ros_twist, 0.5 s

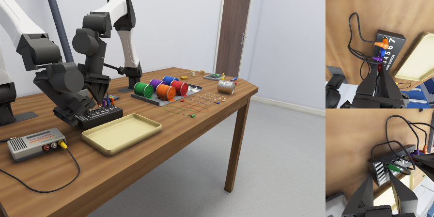R 280 -141 30, 2 53 -85, 2 85 53, 43. L 267 -54 69, -1 -27 -96, 100 -3 0, 10. Camera 878 -446 314, -59 72 -36, 77 64 3

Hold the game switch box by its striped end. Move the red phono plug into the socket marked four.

right_twist: {linear: {x: 0.000, y: 0.000, z: 0.000}, angular: {x: 0.00, y: 0.00, z: 0.00}}
right_gripper: {position: 0.041}
left_twist: {linear: {x: 0.000, y: 0.000, z: -0.009}, angular: {x: 0.01, y: 0.01, z: 0.00}}
left_gripper: {position: 0.000}
